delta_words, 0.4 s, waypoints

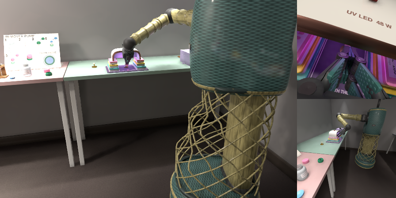R -174 362 1770, -17 66 73, 97 -1 24, 0. Base. Camera 1233, 0 36 93, 100 1 0

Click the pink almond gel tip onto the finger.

R right 1 down 10 away 1 tipaway 0 B500500500
